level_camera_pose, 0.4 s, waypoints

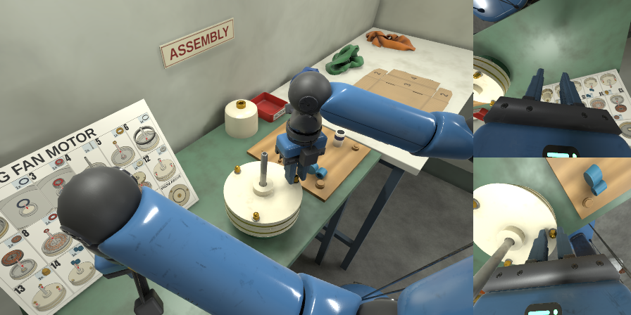R 123 494 431, 1 100 0, 94 -1 33, 21. L -150 442 192, -4 99 14, -96 0 -27, 34. Base. Camera 618, -2 71 71, 100 3 0
R531624358501600500594499533021 L462610298496599514404500473034 B500500500

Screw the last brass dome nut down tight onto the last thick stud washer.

R531624358500600499579500562021
